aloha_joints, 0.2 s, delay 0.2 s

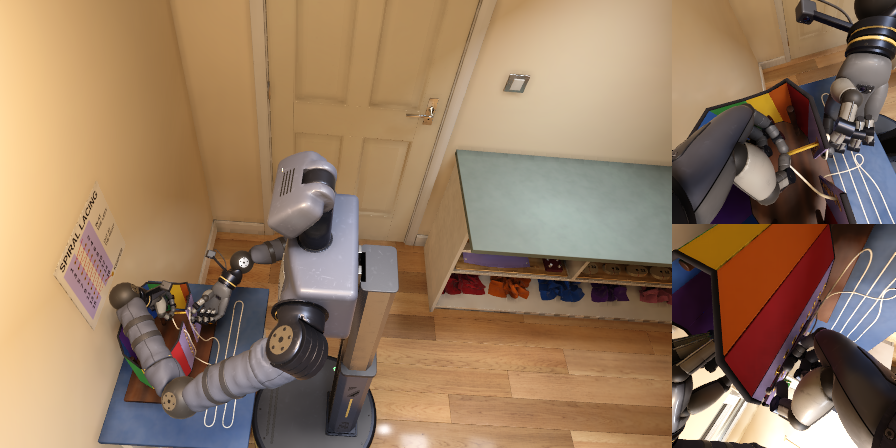R joints -17 20 -23 115 62 -36 121, 397 -7 262, 48 83 29, 18 23 -96, 5, tips 18 32 106, 18 62 108, 7 43 74, -10 40 66, -21 39 59. L joints 51 12 -61 78 73 -86 -18, 454 -21 249, -39 22 -90, -14 94 30, 0, tips 18 -37 106, 20 -51 108, 7 -44 67, -10 -42 60, -22 -40 54. Torso joints 922. Base. Camera 46 649 1600, -4 -61 -79, -100 -3 7
[0.889, 0.208, -1.065, 1.356, 1.270, -1.506, -0.315, 0.00, 0.018, -0.037, 0.106, 0.020, -0.051, 0.108, 0.007, -0.044, 0.067, -0.010, -0.042, 0.060, -0.022, -0.040, 0.054, -0.291, 0.350, -0.408, 2.009, 1.088, -0.629, 2.116, 0.06, 0.018, 0.032, 0.106, 0.018, 0.062, 0.108, 0.007, 0.043, 0.074, -0.010, 0.040, 0.066, -0.021, 0.039, 0.059, 0.922, 0.000, 0.000, 0.000]

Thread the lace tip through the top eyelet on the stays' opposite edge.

[0.863, 0.220, -1.065, 1.405, 1.278, -1.519, -0.264, 0.00, 0.017, -0.039, 0.105, 0.020, -0.048, 0.106, 0.007, -0.044, 0.067, -0.010, -0.042, 0.060, -0.021, -0.040, 0.054, -0.220, 0.408, -0.405, 1.999, 1.175, -0.768, 2.182, 0.06, 0.018, 0.032, 0.106, 0.018, 0.062, 0.108, 0.006, 0.043, 0.074, -0.010, 0.040, 0.066, -0.021, 0.039, 0.059, 0.922, 0.000, 0.000, 0.000]
